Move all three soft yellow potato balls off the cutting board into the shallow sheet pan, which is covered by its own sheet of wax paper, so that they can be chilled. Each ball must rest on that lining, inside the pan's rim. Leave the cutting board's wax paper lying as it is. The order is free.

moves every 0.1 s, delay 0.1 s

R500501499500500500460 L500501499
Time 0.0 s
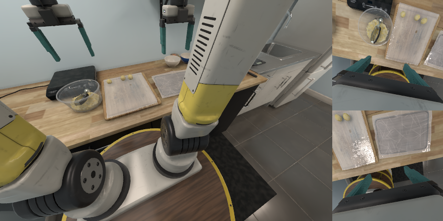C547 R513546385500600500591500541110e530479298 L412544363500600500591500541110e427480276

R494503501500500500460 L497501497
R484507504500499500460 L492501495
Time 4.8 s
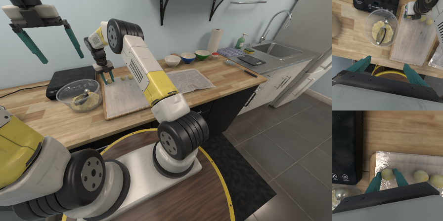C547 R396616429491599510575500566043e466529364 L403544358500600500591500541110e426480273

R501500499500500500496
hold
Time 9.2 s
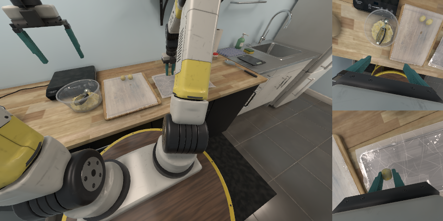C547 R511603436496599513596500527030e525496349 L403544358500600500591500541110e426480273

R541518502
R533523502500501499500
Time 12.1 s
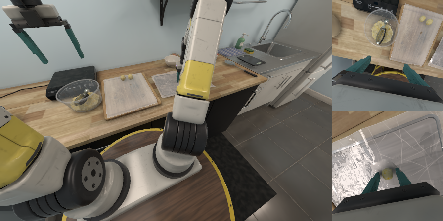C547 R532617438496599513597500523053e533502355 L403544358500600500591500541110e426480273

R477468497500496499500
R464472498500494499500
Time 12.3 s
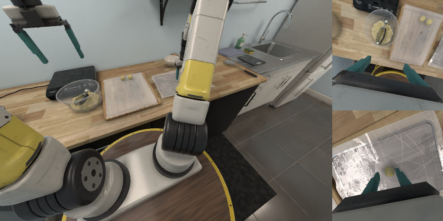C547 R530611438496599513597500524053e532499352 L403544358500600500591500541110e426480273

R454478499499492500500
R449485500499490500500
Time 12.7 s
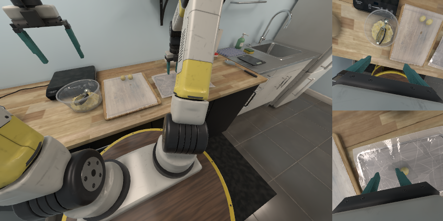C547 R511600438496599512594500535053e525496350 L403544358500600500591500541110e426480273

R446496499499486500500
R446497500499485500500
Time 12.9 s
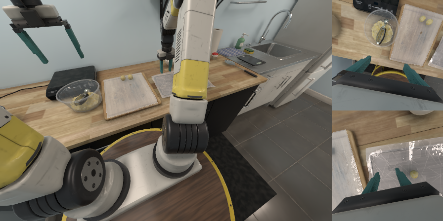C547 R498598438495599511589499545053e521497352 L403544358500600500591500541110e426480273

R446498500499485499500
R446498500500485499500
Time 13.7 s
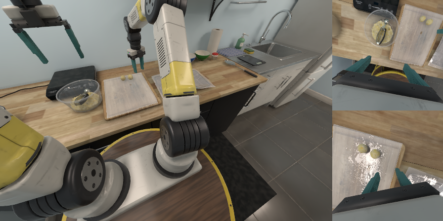C547 R450597439494600505560499580053e500508363 L403544358500600500591500541110e426480273

R450507499500490500500
R456508500500492500500
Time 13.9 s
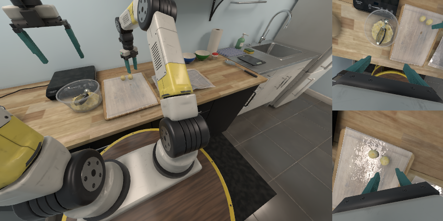C547 R438598439494600504553500585053e493513366 L403544358500600500591500541110e426480273

R464508500500495500500
R474507499
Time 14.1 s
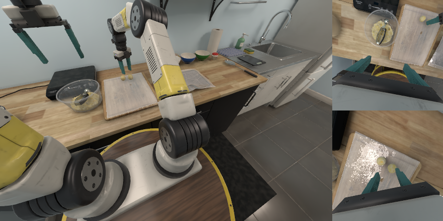C547 R428600439494600503547500588053e486519368 L403544358500600500591500541110e426480273

R482506499501499501500
R492503499
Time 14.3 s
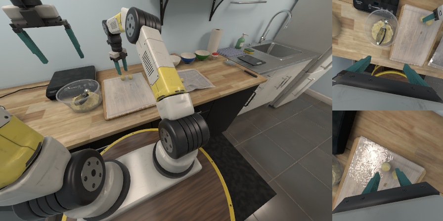C547 R422602439494600503546500589053e481524369 L403544358500600500591500541110e426480273

R498501499
R501500499500500500500
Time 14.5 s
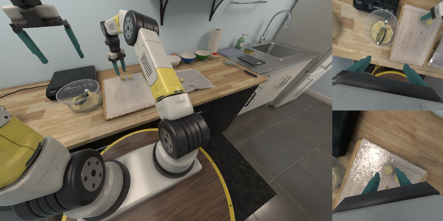C547 R419602439494600503545500589053e480525369 L403544358500600500591500541110e426480273

hold
hold
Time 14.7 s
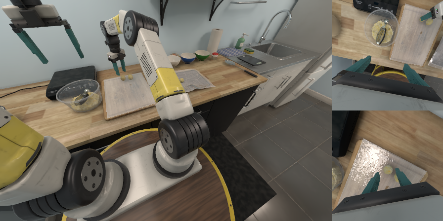C547 R419602439494600503545500589053e480525369 L403544358500600500591500541110e426480273

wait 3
R503500499
hold
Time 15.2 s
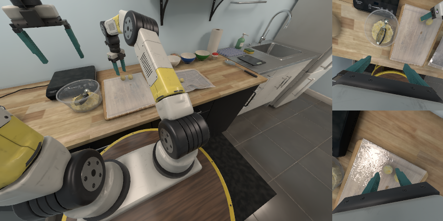C547 R419602439494600503545500589053e480525369 L403544358500600500591500541110e426480273

hold
hold
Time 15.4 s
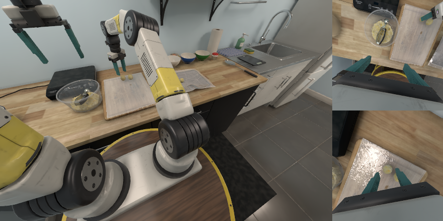C547 R420602439494600503545500589053e480525369 L403544358500600500591500541110e426480273

R500510499500500500497
R500520500
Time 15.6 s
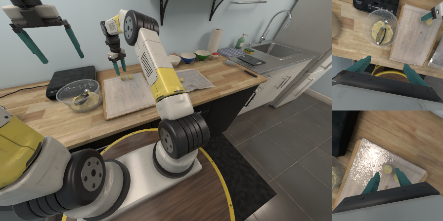C547 R420602439494600503545500589053e480525369 L403544358500600500591500541110e426480273

R500526500
R500526500500500500497
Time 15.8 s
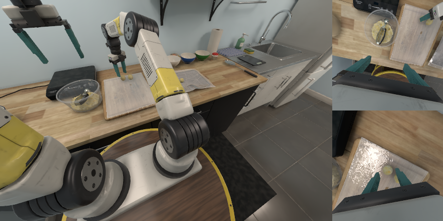C547 R419607440494600503545500589051e480526370 L403544358500600500591500541110e426480273

R500521500e501510506
R501514499501500500497
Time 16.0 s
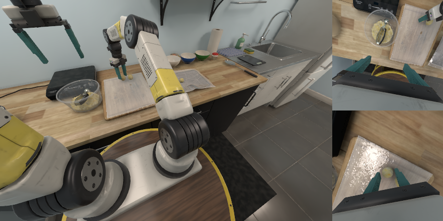C547 R419612440494600503545500589048e479528371 L403544358500600500591500541110e426480273

R501508499
hold
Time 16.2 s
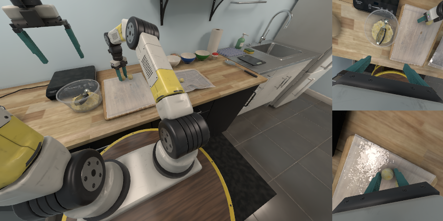C547 R419616440494600503545500589045e480529372 L403544358500600500591500541110e426480273

hold
hold
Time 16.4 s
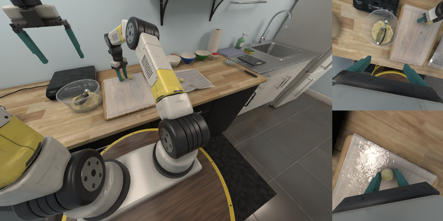C547 R419616440494600503545500589045e480529372 L403544358500600500591500541110e426480273

R500500499500500500497
R500500499500500500496
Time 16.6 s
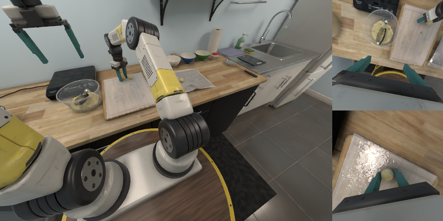C547 R419616440494600503545500589042e480529372 L403544358500600500591500541110e426480273

hold
R501500499500500501497
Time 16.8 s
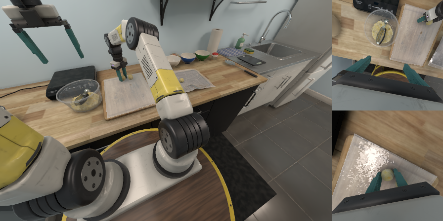C547 R419616440494600503545500589041e480530372 L403544358500600500591500541110e426480273

hold
R501500499500500500497
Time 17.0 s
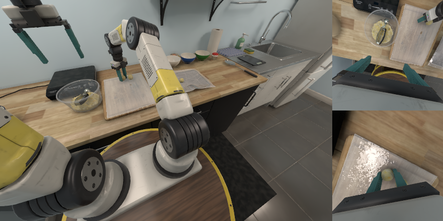C547 R419616440493600503545500589038e480529372 L403544358500600500591500541110e426480273

hold
R501501498500500500497
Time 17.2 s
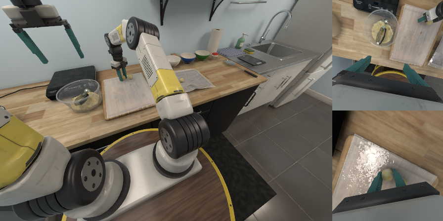C547 R419616440494600503545500589035e480529372 L403544358500600500591500541110e426480273

hold
hold
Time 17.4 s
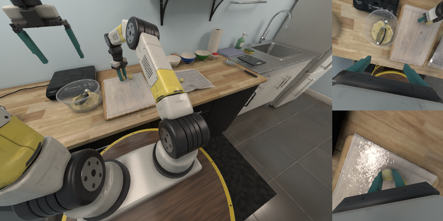C547 R419616440494600503545500589032e480529372 L403544358500600500591500541110e426480273

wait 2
R501492499
R501482499
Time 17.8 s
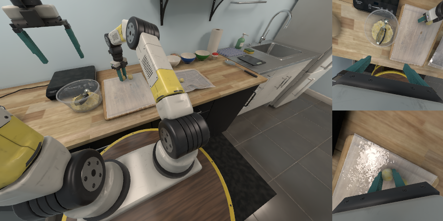C547 R419616440494600503545500589032e480529372 L403544358500600500591500541110e426480273

R501476498
R502476498
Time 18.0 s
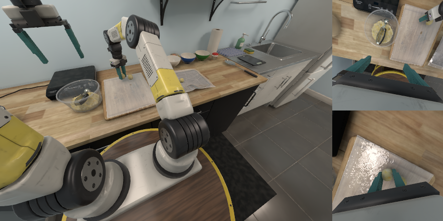C547 R419611440494600503545500589032e480528372 L403544358500600500591500541110e426480273

R502485499
R501496499
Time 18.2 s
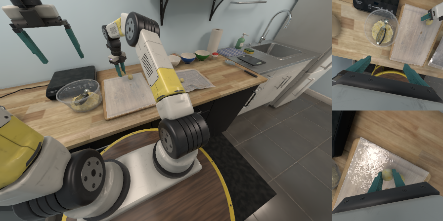C547 R420606440493600503545500589032e481526371 L403544358500600500591500541110e426480273

hold
hold
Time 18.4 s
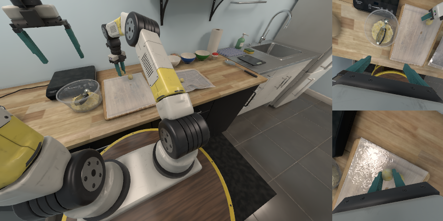C547 R420606440494600503545500589032e480526371 L403544358500600500591500541110e426480273

R507498498500502500500
R515496498500503500500
R521495498500505500500
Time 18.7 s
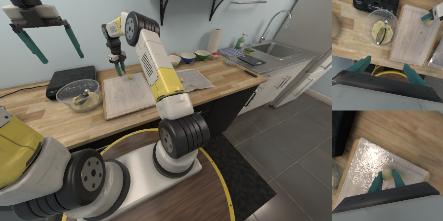C547 R421605439494600503546500589032e481525370 L403544358500600500591500541110e426480273

R525494497500507500500
R530494497500510500500
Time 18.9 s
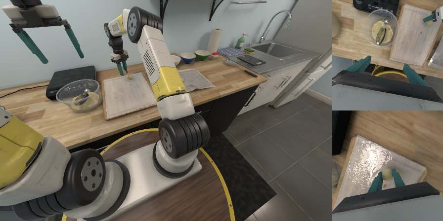C547 R425604439494600503549500587032e484522369 L403544358500600500591500541110e426480273

R534494496500512500500
R535495496500513500500
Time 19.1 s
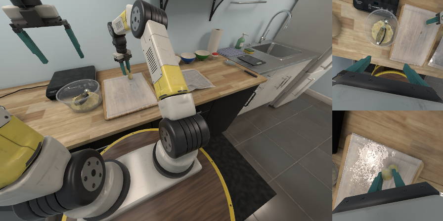C547 R431603439494600504556500583032e489517368 L403544358500600500591500541110e426480273

R535496496500514500500
R535497496500515500500
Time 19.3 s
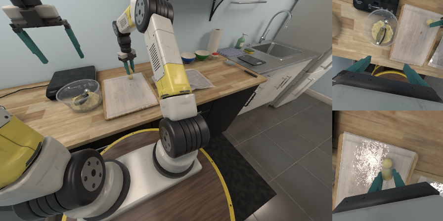C547 R439602438494600505564500577032e493513366 L403544358500600500591500541110e426480273

R535498496500516500500
R535499496500517500500
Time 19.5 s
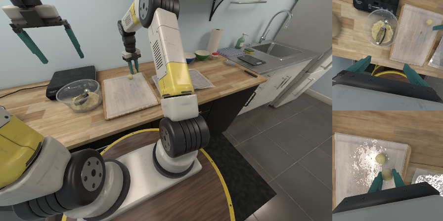C547 R447601437495600505572500569032e498509363 L403544358500600500591500541110e426480273

R535499496499517500500
R535499496499517499500
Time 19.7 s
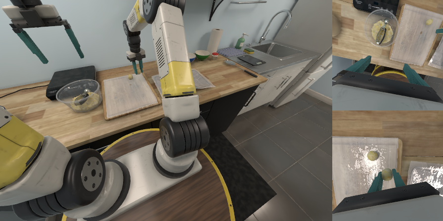C547 R454601437495600506581500559032e501506361 L403544358500600500591500541110e426480273

R535500496500517499500
R535501496500518500500
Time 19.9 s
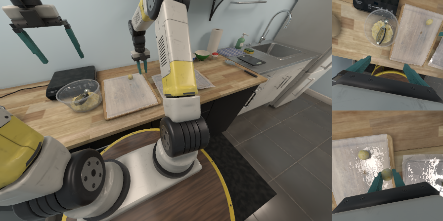C547 R462600436497600506588500548032e504503359 L403544358500600500591500541110e426480273

R536502496500518500500
R535502496500517500500
